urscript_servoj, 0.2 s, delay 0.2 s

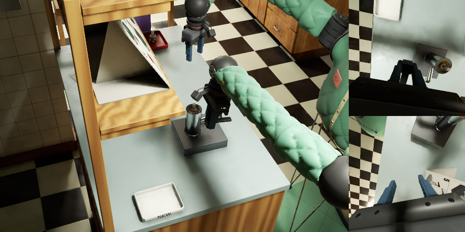R joints 111 54 -95 118 -74 95 110, 658 -232 227, 0 0 -100, 73 69 0, 59. L joints 114 43 -102 120 99 -85 85, 666 117 197, 15 3 -99, 17 -99 -1, 25. Torso joints 566. Base. Camera 932 1125 1185, -11 -72 -68, -99 14 1
servoj([1.9344, 0.9481, -1.6543, 2.0525, -1.2913, 1.6591, 1.9227]) # right
rq_move(118) # right
servoj([1.9961, 0.7452, -1.7740, 2.0892, 1.7275, -1.4876, 1.4820]) # left
rq_move(197) # left
set_torso([0.566])
set_base([0.000, 0.000, 0.0000])

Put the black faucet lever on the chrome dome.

servoj([1.9358, 0.9480, -1.6534, 2.0521, -1.2900, 1.6602, 1.9226]) # right
servoj([2.0176, 0.5822, -1.7135, 1.9149, 1.8976, -1.5479, 1.4709]) # left
rq_move(227) # left
set_torso([0.565])
set_base([0.000, 0.000, 0.0001])
